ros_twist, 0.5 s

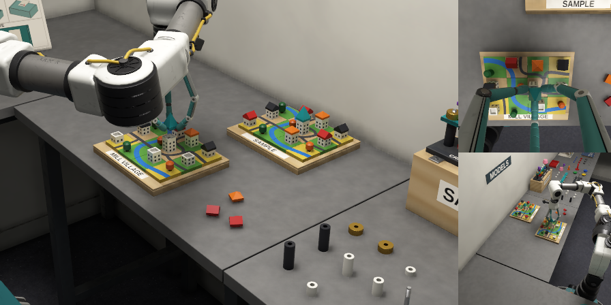R 440 -321 93, 0 -1 -100, -50 -87 0, 25, tips 0 -19 199, 17 10 199, -15 9 199. Base. Camera -401 -1537 833, 56 67 -48, 77 -63 1

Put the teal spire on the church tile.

twist: {linear: {x: -0.002, y: 0.002, z: -0.008}, angular: {x: 0.00, y: 0.00, z: 0.00}}
gripper: {position: 0.010}
thumb: {thumb_x: 0.000, thumb_y: 0.000, thumb_z: 0.000}
index: {index_x: 0.000, index_y: 0.000, index_z: 0.000}
middle: {middle_x: 0.000, middle_y: 0.000, middle_z: 0.000}
cmd_vel: {linear: {x: 0.000, y: 0.000}, angular: {z: 0.000}}
